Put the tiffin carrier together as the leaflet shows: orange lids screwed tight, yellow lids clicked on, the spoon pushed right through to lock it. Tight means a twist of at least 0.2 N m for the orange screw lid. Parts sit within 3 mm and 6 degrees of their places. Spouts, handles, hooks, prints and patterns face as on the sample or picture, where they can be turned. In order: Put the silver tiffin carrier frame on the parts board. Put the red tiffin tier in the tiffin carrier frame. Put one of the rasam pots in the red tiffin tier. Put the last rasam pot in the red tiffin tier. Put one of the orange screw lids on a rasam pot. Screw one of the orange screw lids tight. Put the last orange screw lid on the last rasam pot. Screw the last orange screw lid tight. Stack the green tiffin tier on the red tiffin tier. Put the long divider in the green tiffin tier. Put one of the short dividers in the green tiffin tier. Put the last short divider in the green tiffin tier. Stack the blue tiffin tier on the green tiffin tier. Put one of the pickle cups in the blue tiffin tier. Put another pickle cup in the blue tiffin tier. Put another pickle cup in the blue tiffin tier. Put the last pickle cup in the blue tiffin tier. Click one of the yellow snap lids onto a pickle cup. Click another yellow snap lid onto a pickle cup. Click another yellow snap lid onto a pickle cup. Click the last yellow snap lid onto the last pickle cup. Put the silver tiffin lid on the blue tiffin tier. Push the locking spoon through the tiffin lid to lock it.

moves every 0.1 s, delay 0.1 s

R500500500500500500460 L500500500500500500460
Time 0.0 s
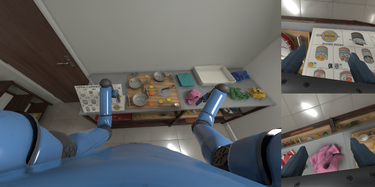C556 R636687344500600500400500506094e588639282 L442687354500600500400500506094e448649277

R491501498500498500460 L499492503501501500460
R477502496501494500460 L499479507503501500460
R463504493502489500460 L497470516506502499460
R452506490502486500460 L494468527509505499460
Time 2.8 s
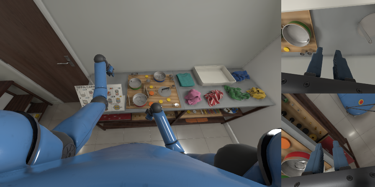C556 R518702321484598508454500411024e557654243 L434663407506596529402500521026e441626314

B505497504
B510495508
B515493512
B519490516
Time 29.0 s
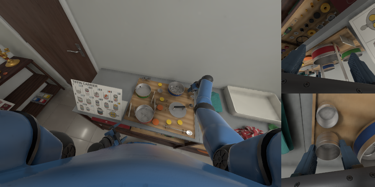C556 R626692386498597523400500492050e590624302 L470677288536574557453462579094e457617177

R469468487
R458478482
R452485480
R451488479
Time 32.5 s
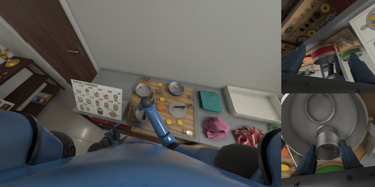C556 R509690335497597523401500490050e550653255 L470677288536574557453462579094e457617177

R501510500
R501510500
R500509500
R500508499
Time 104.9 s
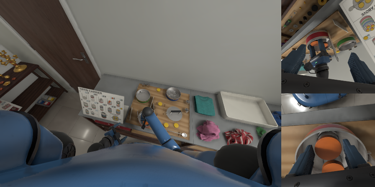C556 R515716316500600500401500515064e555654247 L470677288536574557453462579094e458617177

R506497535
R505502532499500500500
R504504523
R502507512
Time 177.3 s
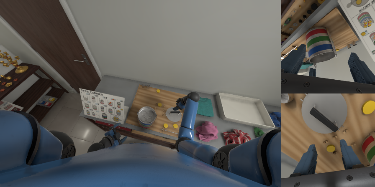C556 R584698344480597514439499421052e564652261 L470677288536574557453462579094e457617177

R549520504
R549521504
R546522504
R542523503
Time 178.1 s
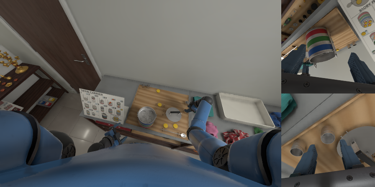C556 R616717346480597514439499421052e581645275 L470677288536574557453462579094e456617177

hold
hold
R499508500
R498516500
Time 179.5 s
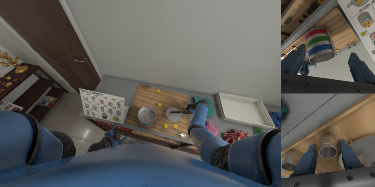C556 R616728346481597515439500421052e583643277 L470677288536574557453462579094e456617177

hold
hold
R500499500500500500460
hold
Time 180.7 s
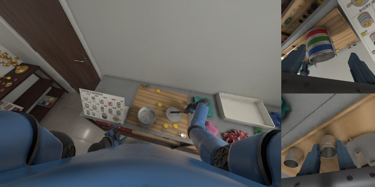C556 R616724347481597515439500421036e582644277 L470677288536574557453462579094e456617177

R482460502500495500500
R468466504499492501500
R457475506499488501500
R451481507500486500500
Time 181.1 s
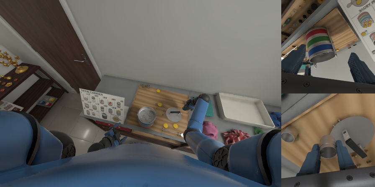C556 R608710348480597513445500417036e576647273 L470677288536574557453462579094e456617177

R450484507500486500500
R450485507500486501500
R449485506500486501500
R449485506500486501500
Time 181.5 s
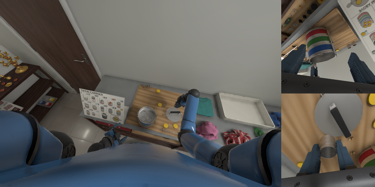C556 R583701351478597508467500406036e569648271 L470677288536574557453462579094e457617177

R450485507500486501500
R450485507500486501500
R450485505500487500500
R450485502500487500500
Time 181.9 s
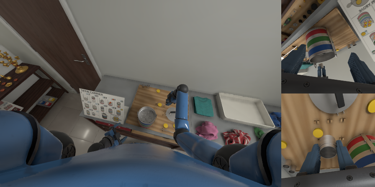C556 R560695353476597503488500401036e563648273 L470677288536574557453462579094e456617177

R450485500500486501500
R450486496500486501500
R450487493500486501500
R451488487500486501500
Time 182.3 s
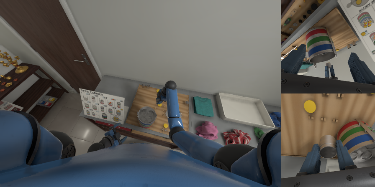C556 R538688352476597498509500400036e557648275 L470677288536574557453462579094e457617177

R454488480500487500500
R460492471499489500500
R466495462499491501500
R473497456500493501500
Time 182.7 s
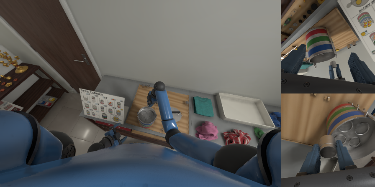C556 R518684341477597493527500404036e551649272 L470677288536574557453462579094e457617177

R478501453500494501500
R482511456499495500500
R485521463499496500500
R491525478
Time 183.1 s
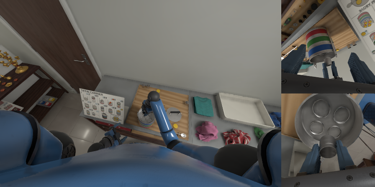C556 R510686324478597492535500406036e551652258 L470677288536574557453462579094e457618177

R496523491500499501500
R499514498
hold
hold
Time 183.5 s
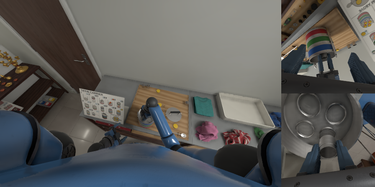C556 R507695318477597491537500407036e553653252 L470677288536574557453462579094e457617177

R500500500
R500501500
R501505500
R501509500
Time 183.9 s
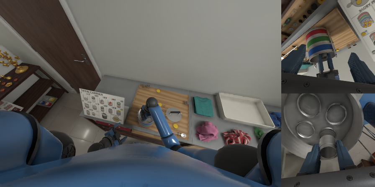C556 R507695318477597491537500407036e553653252 L470677288536574557453462579094e457617177

R501510499
R501509499
R500507500
R500506500
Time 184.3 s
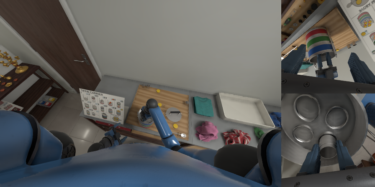C556 R507700317477597491537500407036e554653251 L470677288536574557453462579094e457617177

R500504500
hold
hold
R500500500500500499510
R500500500500500499508
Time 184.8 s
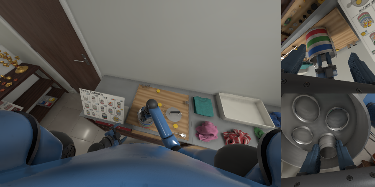C556 R507701318477597491537500407036e554653251 L470677288536574557453462579094e457617177

hold
hold
hold
hold
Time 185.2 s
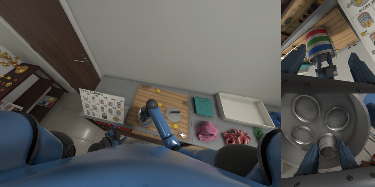C556 R507701318478597491537500407044e554653251 L470677288536574557453462579094e457617177

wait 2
R501487501
R503475506500501500507
R510475522500504500500
R519482538500507500500
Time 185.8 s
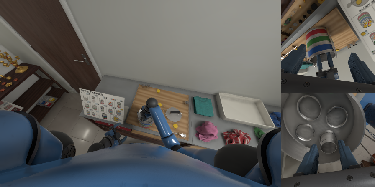C556 R508696319478597491537500407044e553653252 L470677288536574557453462579094e457617177

R527488544500510500500
R532493544500513500500
R538498536500515500500
R543501528500517500500
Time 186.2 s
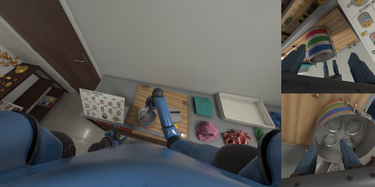C556 R519690337476597494522500403051e552651265 L470677288536574557453462579094e457617177

R545504522500519499500
R546504519501519499500
R546506517501519499500
R545506516500519500500
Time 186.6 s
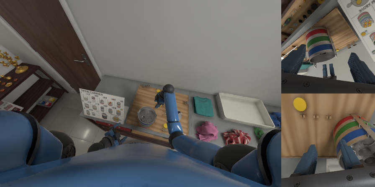C556 R536691347476597500498499400051e556650269 L470677288536574557453462579094e456617177

R545507515500519500500
R546507514500519499500
R546507512500518499500
R545506512500518499500
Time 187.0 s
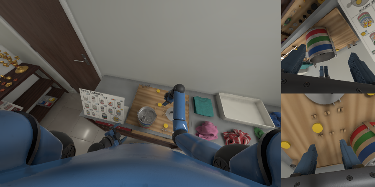C556 R559694355477597508465499406051e562649272 L470677288536574557453462579094e457617177

R545506512500519499500
R546507511500519499500
R546508511501518499500
R546508510501518500500
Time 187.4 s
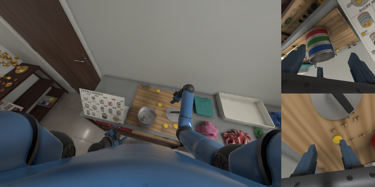C556 R580697360481597514440499420051e568647276 L470677288536574557453462579094e457617177

R546507510500519500500
R546507510500519499500
R546508509500519499500
R546508509500519499500
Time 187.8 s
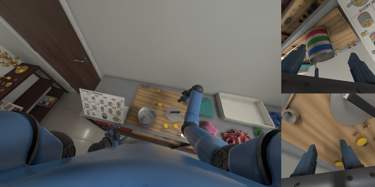C556 R600701365485597519420499440051e575643282 L470677288536574557453462579094e456617177

R544507509500518499500
R540506507500516500500
R530504505500512500500
R519502504500508499500
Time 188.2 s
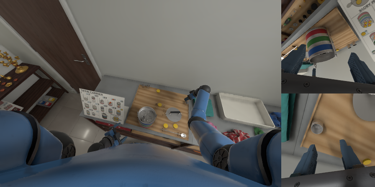C556 R620705369491597522407499465051e585637288 L470677288536574557453462579094e457617177

R509501502
hold
R499500499500500500500
hold
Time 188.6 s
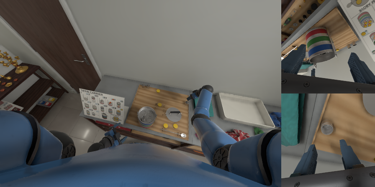C556 R625705370493597522404500471051e587634290 L470677288536574557453462579094e456617177

hold
hold
R500502500 L500502500
R500509500e500509500 L500509500e506509501
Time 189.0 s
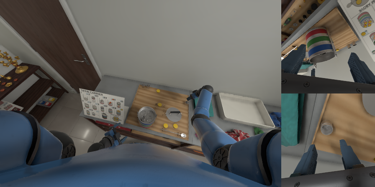C556 R625706370493597522404500472051e587634290 L470677288536574557453462579094e456617177

R500516500e500519499 L500517500e506518501
R499521500e499523499 L500521500e502522500
R500521501e500521500 L500520500e500521500
R500517500e500519500 L500517500e500518500
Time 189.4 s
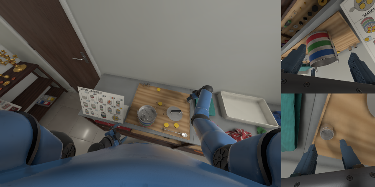C556 R625706370493597522404500471051e587633290 L470678288536574557453462579094e458616177

R500508500e500511499 L500509500e500510500
hold
hold
hold
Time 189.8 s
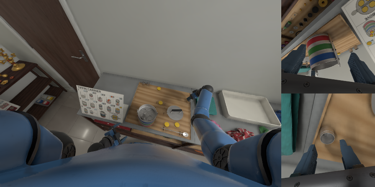C556 R625705370493597522404500471051e587635290 L470677288536574557453462579094e458618177

L500500500
hold
R500506500
R500514500501500500500
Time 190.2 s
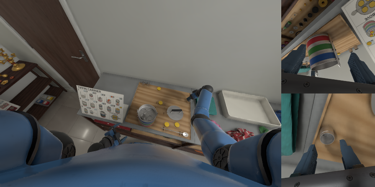C556 R625706370493597522404500471051e587634290 L470677288536574557453462579094e457617177

R501518500
R501520500
R500517501
R500512500
